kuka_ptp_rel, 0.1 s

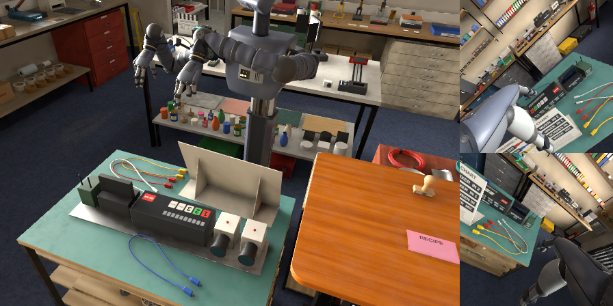R joints -18 55 61 137 77 -105 15, 315 -430 344, 1 0 -100, 100 0 1, 96, tips 15 -12 123, 24 105 124, 6 106 125, -10 40 66, -21 39 60. L joints 106 3 -81 91 68 -98 85, 500 -98 425, 1 0 -100, -100 0 -1, 96, tips 15 12 123, 24 -105 124, 6 -106 125, -10 -40 67, -21 -39 60. Torso joints 790. Base. Camera 1385 500 979, -72 -33 -60, -44 90 4

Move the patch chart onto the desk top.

R: PTP_REL {A1 0.01, A2 -0.60, A3 1.26, A4 0.74, A5 0.59, A6 -0.84, A7 -0.09}
L: PTP_REL {A1 0.31, A2 0.25, A3 0.28, A4 1.22, A5 0.20, A6 -0.58, A7 0.84}
SET_base({forward 22.9, left 0.0, turn_left -0.01})
